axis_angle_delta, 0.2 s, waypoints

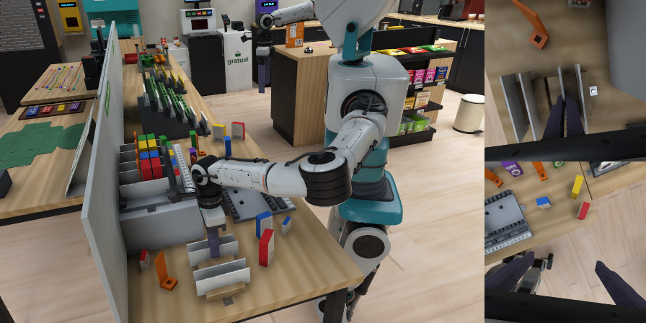R 400 -334 291, 0 0 -100, 0 -100 0, 128. L 417 422 45, 0 0 -100, 50 -87 0, 5. Base. Camera 176 1070 706, 20 -85 -49, -98 -22 -3

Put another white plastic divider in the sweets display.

right position: -0.1 0.0 0.1
left position: 0.0 0.1 1.1; rotation: -0.31 0.04 0.95 0.2; gripper: 0.0
base: 0.0 0.0 0.0
